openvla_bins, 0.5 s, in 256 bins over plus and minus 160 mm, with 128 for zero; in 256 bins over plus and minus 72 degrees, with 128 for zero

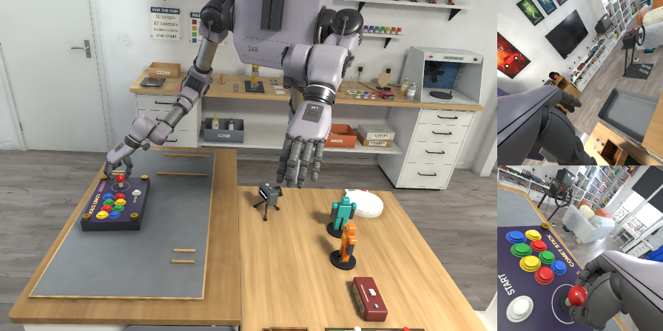R -494 47 1388, -7 87 48, -89 17 -43, 30, tips 12 25 124, 23 70 125, 5 70 125, -12 43 56, -28 40 51. L 96 2 755, -7 87 48, 40 -42 81, 96, tips 15 12 123, 26 -105 124, 5 -106 125, -16 -106 122, -40 -102 103. Base. Camera 1723, 7 -87 -48

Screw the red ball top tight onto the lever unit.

130 106 116 128 128 128 120 129 121 128 129 134 128 128 135 128 128 126 133 128 127 132 128 128 128 128 128 128 255 128 128 128 128 128 128 128 128 128 128 128 128 128 128 128 128 128 128
